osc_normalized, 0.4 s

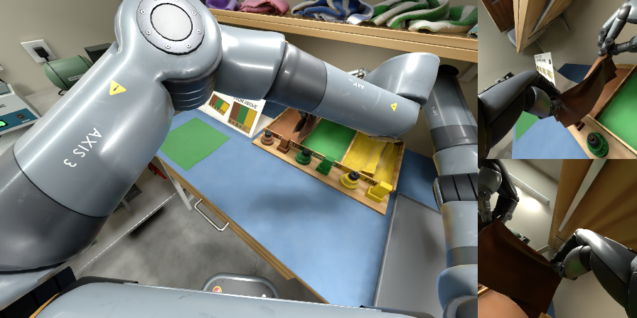R 711 -290 1034, 33 77 -54, 23 49 84, 0, tips 13 43 122, 24 51 125, 6 56 125, -13 48 121. L 566 -186 1026, 27 8 -96, -80 -53 -27, 0, tips 16 -52 119, 25 -61 126, 6 -63 122, -13 -57 121. Base. Head 5 49. Camera 128 6 1298, 66 5 -75, 8 -100 0

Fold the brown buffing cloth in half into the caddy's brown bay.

[0.184, -0.096, -0.026, -0.027, 0.000, -0.161, 1.00, 0.000, 0.000, 0.000, 0.000, 0.000, 0.000, 0.000, 0.000, 0.000, 0.000, 0.000, 0.000, 0.177, -0.107, -0.032, -0.030, -0.118, -0.166, 1.00, 0.000, 0.000, 0.000, 0.000, 0.000, 0.000, 0.000, 0.000, 0.000, 0.000, 0.000, 0.000, 0.000, 0.000, 0.000, 0.000, 0.000]
